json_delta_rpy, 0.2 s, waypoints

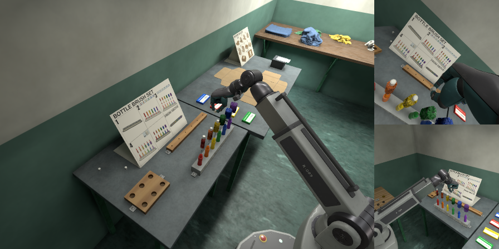R 664 -172 267, 1 0 -100, 100 4 1, 0, tips 15 41 121, 16 63 122, 7 32 71, -8 28 64, -17 31 57. Base. Camera 353 583 874, 39 -64 -66, -82 -57 6

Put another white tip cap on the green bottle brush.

{"arm": {"position": {"x": -28.4, "y": -46.6, "z": -4.0}, "rotation": {"roll": 0.0, "pitch": 0.5, "yaw": -0.7}, "thumb": {"thumb_x": 1.0, "thumb_y": 4.5, "thumb_z": -1.5}, "index": {"index_x": 0.0, "index_y": -4.5, "index_z": -0.5}, "middle": {"middle_x": 0.0, "middle_y": 0.0, "middle_z": -1.0}, "ring": {"ring_x": -0.5, "ring_y": 0.2, "ring_z": -1.2}, "little": {"little_x": 1.3, "little_y": 0.1, "little_z": 1.5}}, "base": {"forward": 0.1, "left": 0.1, "turn_left": 0.0}}
